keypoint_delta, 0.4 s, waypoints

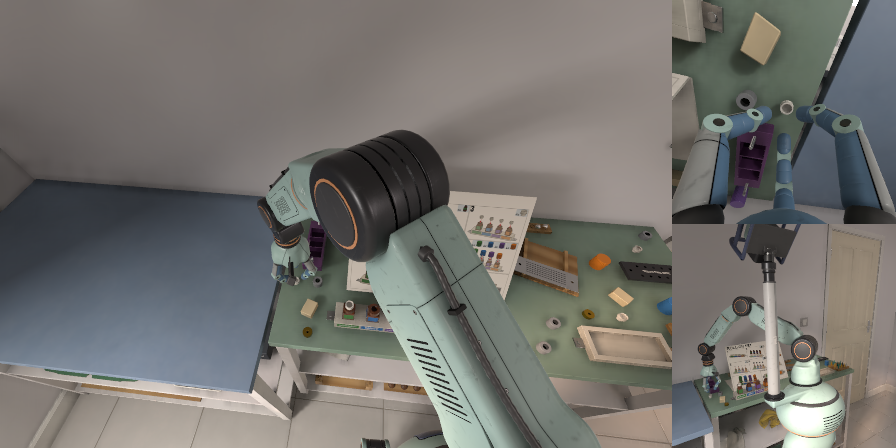R -108 701 389, 1 100 -2, -93 2 37, 33, tips 0 -25 146, 21 12 147, -22 12 146. Base. Camera 1562, 0 78 62, 100 0 0

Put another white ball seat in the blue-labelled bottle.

R496542499503500501495499504t500499500i500500500m499500500 B500500500
